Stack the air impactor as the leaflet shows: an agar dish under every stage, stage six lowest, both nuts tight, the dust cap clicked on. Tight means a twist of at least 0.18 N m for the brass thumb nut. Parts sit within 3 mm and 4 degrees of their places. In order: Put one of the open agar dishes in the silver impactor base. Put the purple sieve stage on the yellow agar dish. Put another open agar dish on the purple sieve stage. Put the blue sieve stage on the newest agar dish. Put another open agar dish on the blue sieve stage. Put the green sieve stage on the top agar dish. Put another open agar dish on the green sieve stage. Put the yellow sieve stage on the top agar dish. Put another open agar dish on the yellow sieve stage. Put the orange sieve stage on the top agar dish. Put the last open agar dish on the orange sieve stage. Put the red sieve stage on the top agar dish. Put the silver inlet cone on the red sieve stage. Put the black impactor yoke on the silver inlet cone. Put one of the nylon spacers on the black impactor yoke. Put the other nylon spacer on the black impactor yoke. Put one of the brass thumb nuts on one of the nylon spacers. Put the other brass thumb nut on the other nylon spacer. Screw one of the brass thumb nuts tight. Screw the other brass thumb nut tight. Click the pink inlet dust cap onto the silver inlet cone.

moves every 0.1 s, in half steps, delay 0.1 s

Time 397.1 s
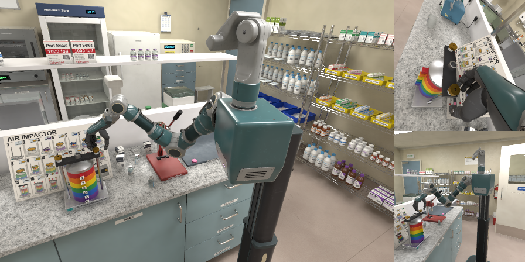C527 R395633465501600500400501493039t515520625i521576626m504573625r488573622l473576610e481637480

R470498462i500498500m500501500
R492498442
R519498443t501502500i500501500
R533498457t502505499
R536498480
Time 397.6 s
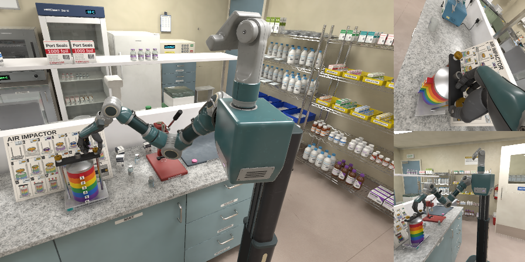C527 R392633454500600501400500493039t515520624i521573625m504574625r487574621l473576610e477637475

R533498498t500501500
R519498515t500499500
R507500527
R502500535r500495500
R502500538r500495500
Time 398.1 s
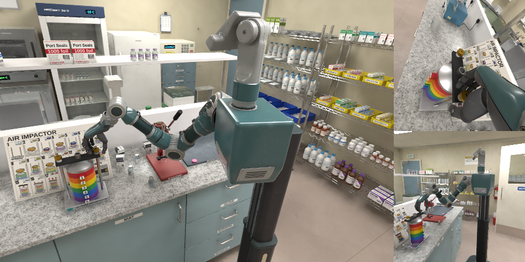C527 R396633456500600500400500492040t515520624i521573625m505576625r488577622l473576610e480638477

R501500542m499496499
R496498538m499494499r500500499
R478498520i500496500r500501500
R460498495i500494499m500499500
R470500462i500498500m500501500
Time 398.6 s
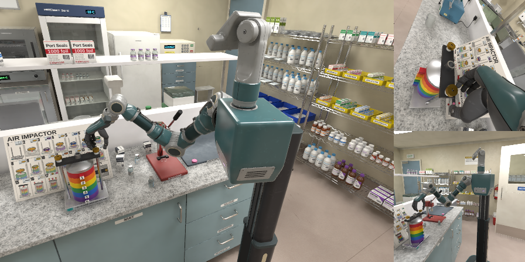C527 R392633465500600500400500493038t515520624i521574625m504572625r488574621l473576610e480636481

R492500442
R519498443i500501500
R533496457t502505500
R536498480t501502500
R533500498
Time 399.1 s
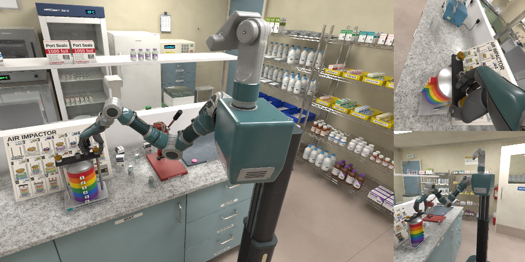C527 R394633453500600501400500493038t515520624i521573625m504573625r488574622l473576610e478638475

R519498515
R507500527
R502500535r500495499
R502498541m500499500r500495499
R501498542m500496500
